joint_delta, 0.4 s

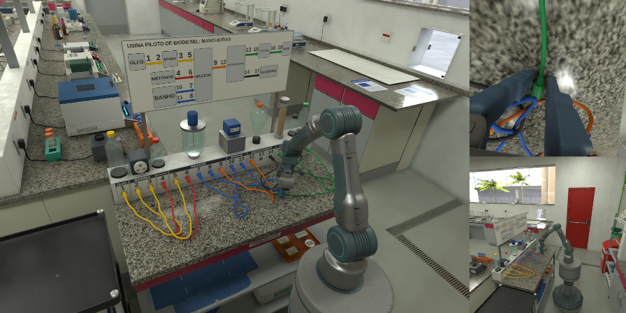R joints 2 25 116 10 47 -67, 479 16 13, -12 13 -98, -83 53 17, 26. Torso joints 97. Base. Camera -477 641 962, 78 -30 -55, -34 -94 4

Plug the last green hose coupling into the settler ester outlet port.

R499501501501499500477 B500500500
